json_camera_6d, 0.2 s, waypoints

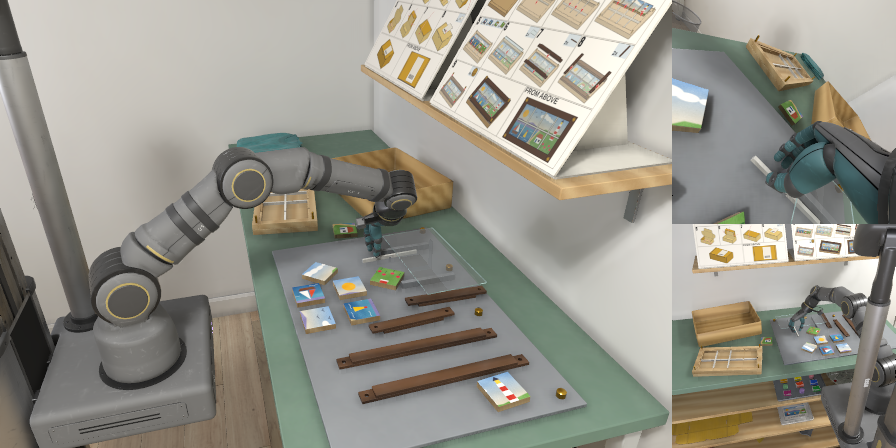R 87 58 1189, 3 89 45, -28 -43 86, 16, tips 13 25 104, 18 54 105, 3 54 105. Base. Camera 631, -3 -89 -45
{"arm": {"position": [0.087, 0.058, 1.189], "rotation": [-0.960, 0.154, -0.233, -0.277, -0.426, 0.861], "gripper": 0.016, "thumb": [0.013, 0.025, 0.104], "index": [0.018, 0.054, 0.105], "middle": [0.003, 0.054, 0.105]}, "base": [0.000, 0.000, 0.000]}

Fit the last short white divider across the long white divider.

{"arm": {"position": [0.088, 0.063, 1.191], "rotation": [-0.960, 0.153, -0.233, -0.277, -0.427, 0.861], "gripper": 0.016, "thumb": [0.013, 0.024, 0.104], "index": [0.018, 0.054, 0.105], "middle": [0.003, 0.054, 0.105]}, "base": [0.000, 0.000, 0.000]}
